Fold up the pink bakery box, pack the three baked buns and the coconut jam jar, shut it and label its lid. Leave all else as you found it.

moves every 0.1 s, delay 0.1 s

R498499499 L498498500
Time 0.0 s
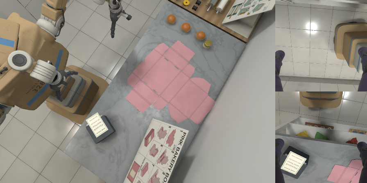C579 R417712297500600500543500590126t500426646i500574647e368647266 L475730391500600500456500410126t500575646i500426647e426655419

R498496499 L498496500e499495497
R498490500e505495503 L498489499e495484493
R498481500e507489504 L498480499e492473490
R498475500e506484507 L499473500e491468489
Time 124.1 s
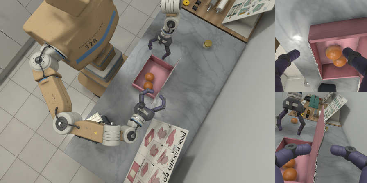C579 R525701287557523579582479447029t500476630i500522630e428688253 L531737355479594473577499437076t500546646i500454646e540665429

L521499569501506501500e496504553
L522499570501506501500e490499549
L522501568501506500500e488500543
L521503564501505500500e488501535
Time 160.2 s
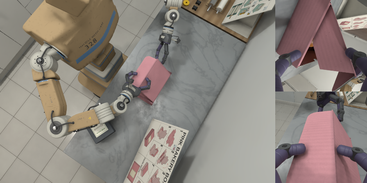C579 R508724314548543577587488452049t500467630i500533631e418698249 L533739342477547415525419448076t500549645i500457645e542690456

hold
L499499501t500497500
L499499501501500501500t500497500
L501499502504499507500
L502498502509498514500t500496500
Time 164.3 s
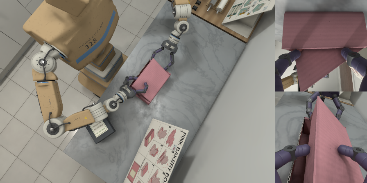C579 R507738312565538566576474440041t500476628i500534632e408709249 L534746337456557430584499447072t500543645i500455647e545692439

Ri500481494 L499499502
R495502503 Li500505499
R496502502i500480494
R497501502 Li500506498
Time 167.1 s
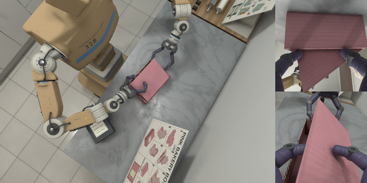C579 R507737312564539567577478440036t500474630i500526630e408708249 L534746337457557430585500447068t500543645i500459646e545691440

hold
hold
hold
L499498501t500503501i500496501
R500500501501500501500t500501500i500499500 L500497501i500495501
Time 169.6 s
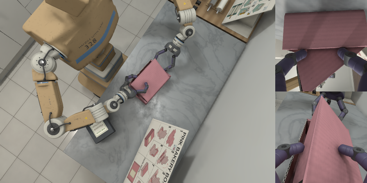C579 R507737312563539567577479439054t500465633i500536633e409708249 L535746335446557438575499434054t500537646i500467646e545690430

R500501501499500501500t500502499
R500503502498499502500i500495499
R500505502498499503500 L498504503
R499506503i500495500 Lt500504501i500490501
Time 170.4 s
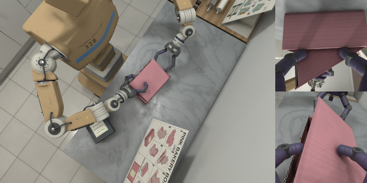C579 R507740313562542566577479440052t500465633i500533632e410708249 L535746335446557438575499434058t500541646i500466646e545690430

R497506504502501504500t500503500i500497502
R496506504504502505500
R496506504505503506500
R496506504505503507500t500503499
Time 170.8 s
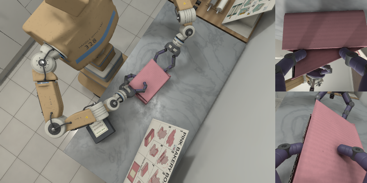C579 R505741314562542566577484438053t500465633i500534634e409709249 L535746335447557438576499434058t500540646i500466646e545690430

R496506504506503507500i500496500
R496507504506504507500
R496507504506504508500
R497507504507504508500i500494499
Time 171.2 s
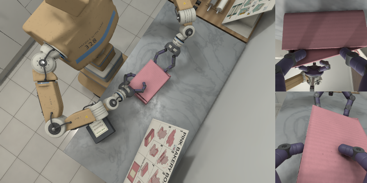C579 R504743315562542566574495433054t500466633i500536635e408711249 L535746335446557437575499434060t500542646i500466646e545690431

R497508503506503507500i500493498
R497509503504502506500i500492498
R496510503504502506500t500501500
R496511503504502505500i500491498
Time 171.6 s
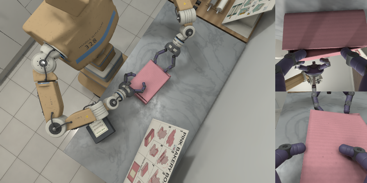C579 R504744316562541566572504430053t500467632i500537634e408712250 L535746335446557438575499434060t500543646i500466646e545690430

R499499501500500500500i500490498 L499499501500500500500
Rt500499500
hold
Ri500499500
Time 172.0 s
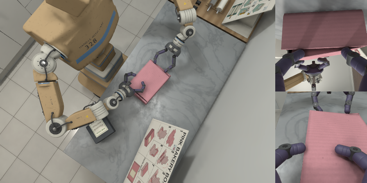C579 R505745316562541566572504430046t500467632i500529632e408713250 L535746335446556438575499434066t500544646i500462646e545690430

Ri500502501
Ri500503501
Ri500504501 Lt500501500i500494501
Rt500499500i500505501 Li500493501
Ri500505501 Lt500501500i500492501
R499501500i500505501 Li500491500
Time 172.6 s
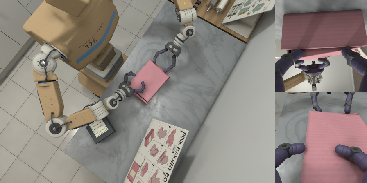C579 R504745316562541566571505430049t500466632i500531633e408713250 L535746335446557438575499434068t500545646i500460647e545689430

R499504500i500504501 Li500491500
R499505500i500504501 Li500491500
R499505501 Li500493500
Li500494500
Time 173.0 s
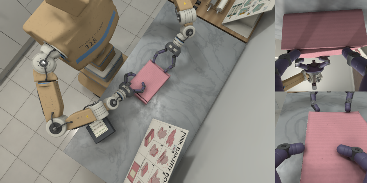C579 R504746316562541566571505430052t500465632i500533633e408713250 L535746335446557438575499433075t500545646i500454647e545689430

hold
R500501500i500503501 Li500497500
R500502500i500503502 Li500498500
hold
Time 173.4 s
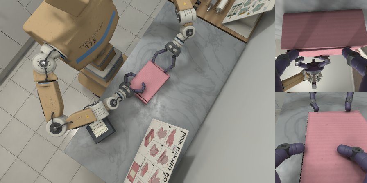C579 R504747316562541566571505430052t500465632i500534633e408714250 L535746335446557438575499434076t500545646i500452647e545689430

R499501501i500503502 Li500499500
R499502501
Li500501500
hold
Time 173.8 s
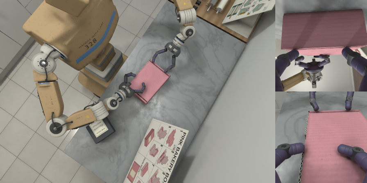C579 R504747316563541566571504430053t500465632i500535634e408714250 L535746335446557438575499434076t500545646i500452646e545689430

hold
R500501501i500502500 Li500501500
R500502501 Li500502500
R500502501
hold
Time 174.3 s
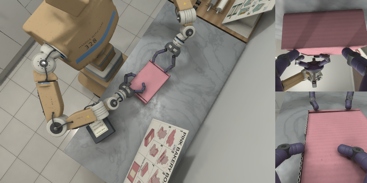C579 R504748316562541566571504430053t500465632i500535633e408714250 L535746335445557438575499433076t500545646i500453646e545689430

R498495500i500501500 Li500503501
R498489499
R498484499 Li500504501
R498484500i500499500 Li500504500
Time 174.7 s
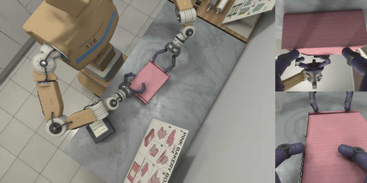C579 R504746315562541566571505430054t500465632i500536633e407714250 L535746335445557438575499433076t500545646i500453647e545689430

R498489501
Li500505500
Ri500499500
hold
Li500505500
hold
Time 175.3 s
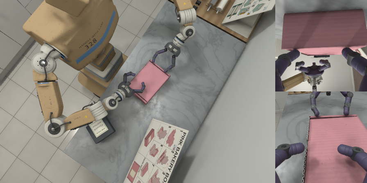C579 R504743315562541566571505430053t500465632i500534634e407712249 L535746335445557438575499433074t500545646i500454647e545689430

R500498500 Li500505500
Li500505500
hold
R500499501
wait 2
R491496495497499496500t500512498i500488497 L501494502t500494494i500513485
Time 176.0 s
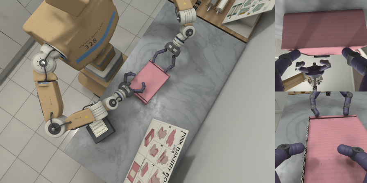C579 R504742315562541566571505430053t500465632i500534634e408712250 L534746335445557438575499433073t500545646i500455647e545689430

R481492488493499491500 L501489503t500489488i500512485
R469488479488498485500i500490498 L500488502499499499500t500488485i500509487
R461485473484496481500t500507499i500494499 L498492500500498499500t500491490i500509495
R457482469480495477500i500494500 L497496499500498499500t500494495i500510498
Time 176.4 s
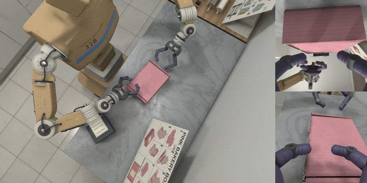C579 R495739308567540563572485432030t500477630i500523631e397710248 L535743336447557437575499434047t500533633i500469632e545688431

R456481468477495475500t500502498i500497498 L497499499500498500500i500512499
R453482468475496474500t500507496i500488494 L497501499499498500500t500497499i500506499
R451484469474498475500t500499500i500497499 L498501499499497499500t500495500i500505500
R448487469474501477500t500505498i500488495 L497501500t500493500i500502500
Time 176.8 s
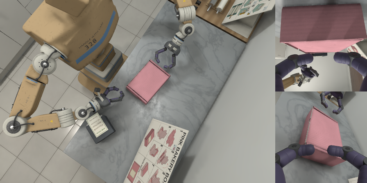C579 R477732295577534554562441449015t500483628i500515628e370699250 L534743335449557436577498437031t500528630i500480630e545688432

R445490469474503478500t500498502i500504503e445454537 L497500500500498500500t500495500
R443494469475506479500e455457541 L498500499500497500500t500496500
R443497469476508480500e464466541 L498501499500497499500t500497500
R445503470478509482500 L497501499500498499500t500500499i500503499
